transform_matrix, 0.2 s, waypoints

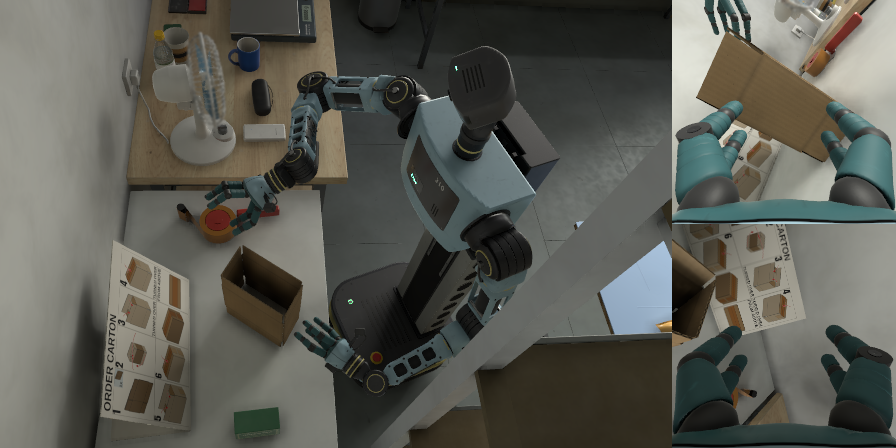R 580 -156 331, 91 7 -41, 41 -36 84, 87, tips 19 -52 131, 19 52 131, -19 52 131, -19 -52 131. L 454 123 118, 48 -88 3, -45 -28 -85, 87, tips 19 52 131, 19 -51 131, -19 -52 131, -19 52 131. Base. Camera 718 558 1489, -28 -44 -85, -91 39 10
right matrix: 0.091 0.408 0.908 0.580 0.930 -0.362 0.069 -0.156 0.357 0.838 -0.412 0.331; gripper: 0.087; thumb: 0.019 -0.052 0.131; index: 0.019 0.052 0.131; middle: -0.019 0.052 0.131; ring: -0.019 -0.052 0.131
left matrix: -0.756 -0.447 0.479 0.454 -0.393 -0.275 -0.877 0.123 0.524 -0.851 0.033 0.118; gripper: 0.087; thumb: 0.019 0.052 0.131; index: 0.019 -0.051 0.131; middle: -0.019 -0.052 0.131; ring: -0.019 0.052 0.131
base: 0.000 0.000 0.000

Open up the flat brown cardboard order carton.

right matrix: -0.094 0.179 0.979 0.569 0.982 -0.146 0.121 -0.173 0.164 0.973 -0.162 0.315; index: 0.019 0.051 0.131; ring: -0.019 -0.051 0.131
left matrix: -0.880 -0.169 0.444 0.487 -0.432 -0.102 -0.896 0.145 0.197 -0.980 0.016 0.118; index: 0.019 -0.052 0.131; ring: -0.019 0.053 0.131
